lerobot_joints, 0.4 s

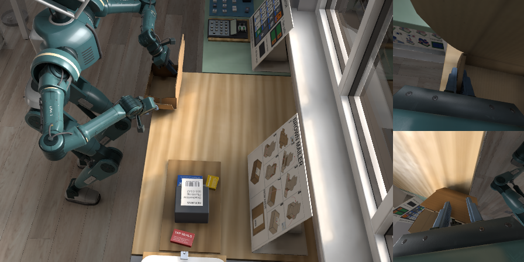R joints 48 75 -51 124 -79 56 -73, 404 -193 95, 24 64 -73, -86 -22 -47, 36. L joints 67 40 -79 125 40 -91 80, 456 121 42, 56 0 -83, 0 -100 0, 9. Torso joints 265. Base. Camera 696 -1431 1417, -5 65 -75, 99 10 2
{"right_j1.pos": 48.5, "right_j2.pos": 75.0, "right_j3.pos": -50.6, "right_j4.pos": 124.3, "right_j5.pos": -79.4, "right_j6.pos": 55.9, "right_j7.pos": -72.7, "right_grip.pos": 33, "left_j1.pos": 67.0, "left_j2.pos": 40.2, "left_j3.pos": -79.1, "left_j4.pos": 125.2, "left_j5.pos": 39.6, "left_j6.pos": -91.1, "left_j7.pos": 79.9, "left_grip.pos": 8, "t1.pos": 265.1, "forward.pos": 0.0, "left.pos": 0.0, "turn_left.pos": 0.0}

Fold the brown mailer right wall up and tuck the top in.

{"right_j1.pos": 59.5, "right_j2.pos": 59.2, "right_j3.pos": -56.6, "right_j4.pos": 130.4, "right_j5.pos": -113.1, "right_j6.pos": 66.5, "right_j7.pos": -86.4, "right_grip.pos": 53, "left_j1.pos": 67.0, "left_j2.pos": 40.2, "left_j3.pos": -79.2, "left_j4.pos": 125.2, "left_j5.pos": 39.5, "left_j6.pos": -90.9, "left_j7.pos": 79.5, "left_grip.pos": 6, "t1.pos": 265.0, "forward.pos": 0.0, "left.pos": -0.2, "turn_left.pos": 0.0}
